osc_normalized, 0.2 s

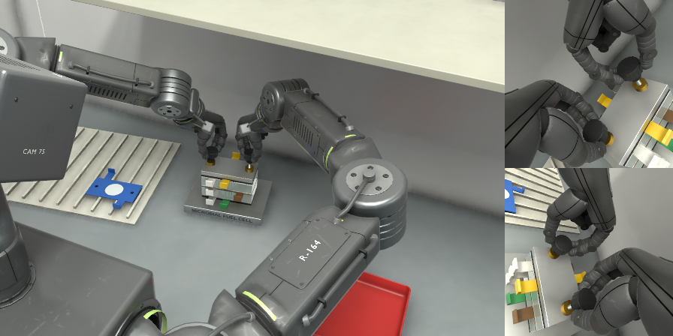R 628 -44 939, -1 -1 -100, 63 78 -2, 21, tips 12 22 104, 20 55 105, 5 56 106, -9 36 47, -18 35 43. L 615 38 929, -1 0 -100, -98 19 1, 21, tips 12 -22 104, 20 -57 105, 5 -55 105, -8 -34 51, -18 -33 46. Base. Camera -169 -349 1575, 74 27 -62, 38 -92 4

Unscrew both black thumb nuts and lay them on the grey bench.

[0.001, -0.005, 0.005, -0.008, -0.005, 0.483, 0.85, 0.000, 0.000, 0.000, 0.000, 0.000, 0.000, 0.000, 0.000, 0.000, 0.000, 0.000, 0.000, 0.000, 0.000, 0.000, 0.000, 0.000, 0.000, 0.001, 0.002, 0.500, 0.84, 0.000, 0.000, 0.000, 0.000, 0.000, 0.000, 0.000, 0.000, 0.000, 0.000, 0.000, 0.000, 0.000, 0.000, 0.000, 0.000, 0.000, 0.000]
